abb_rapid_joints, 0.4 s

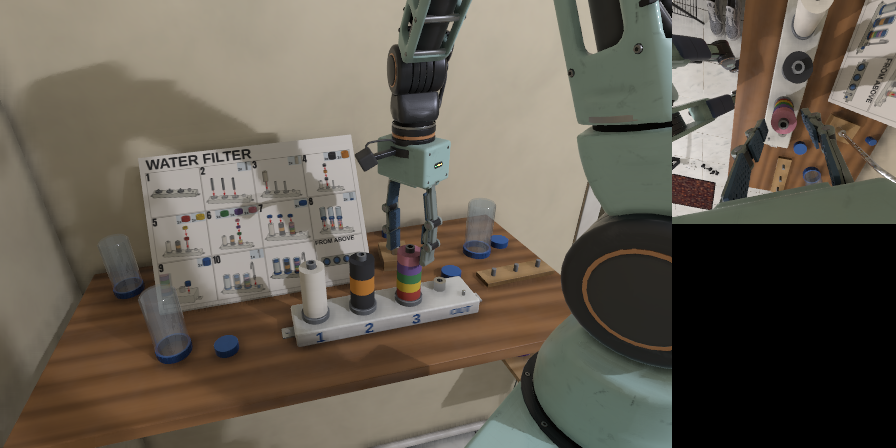R joints 0 16 -27 125 11 41 -122, 374 -150 1003, 0 0 -100, 100 -3 0, 60. Torso joints 414. Base. Camera 0 335 1367, 67 -58 -47, -68 -74 -5
MoveAbsJ [-0.5,16.1,-26.9,125.2,11.1,41.0,-122.1], vmax, fine, tool0;
g_MoveTo 60.4;
Set_torso [413.7];
Set_base [0.0,0.0,0.0];

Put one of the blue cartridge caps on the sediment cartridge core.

MoveAbsJ [-8.1,13.6,-24.8,121.5,7.9,46.5,-109.8], vmax, fine, tool0;
Set_base [-0.1,-0.1,0.0];
